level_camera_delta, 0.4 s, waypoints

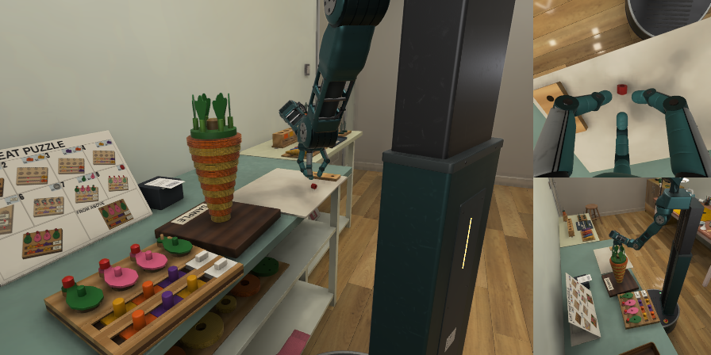R 156 363 1158, 4 100 -4, -97 3 -23, 34, tips 0 -26 151, 22 13 150, -21 12 151. Base. Camera 1185, -1 30 95, 100 3 0

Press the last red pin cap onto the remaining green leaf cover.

R502494499496500496505t500498501i502501502m498502502 B500500501
